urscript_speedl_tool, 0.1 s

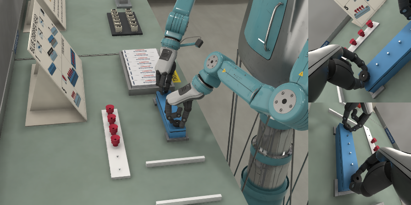R 58 747 1247, 0 100 0, -47 0 -88, 11, tips 16 29 124, 16 65 125, 6 45 62. L 92 748 1059, 0 100 0, 100 0 8, 3, tips 3 -35 124, 28 -62 126, 7 -45 69. Base. Camera 805, 2 54 84, 100 -3 0

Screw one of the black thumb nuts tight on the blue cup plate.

speedl(in_tool([0.000, 0.000, 0.000, 0.00, 0.00, 0.00]), a=5) # right
rq_move(255) # right
set_thumb([0.000, 0.000, 0.000]) # right
set_index([0.000, 0.000, 0.000]) # right
set_middle([0.000, 0.000, 0.000]) # right
speedl(in_tool([0.000, 0.000, 0.000, 0.00, 0.00, 0.00]), a=5) # left
rq_move(247) # left
set_thumb([-0.014, 0.017, -0.001]) # left
set_index([0.019, -0.016, -0.004]) # left
set_middle([0.000, 0.000, 0.000]) # left
set_base([0.000, 0.000, 0.00])
